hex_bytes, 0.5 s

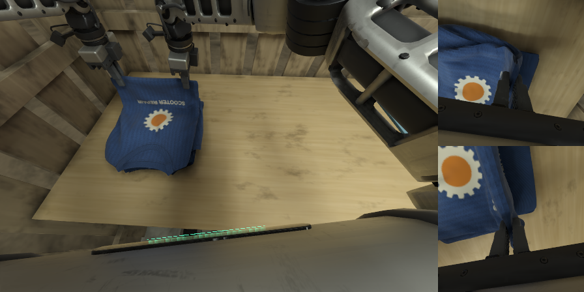R -110 301 445, -7 99 13, 6 -13 99, 8. L -331 298 455, -1 100 4, 5 -4 100, 7. Base. Head -6 57. Camera 1260, 0 84 54, 100 0 0

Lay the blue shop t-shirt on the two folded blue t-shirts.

7EB8829077C88297F8EFD7F789B8FF7BC8037F9F34800800800800800
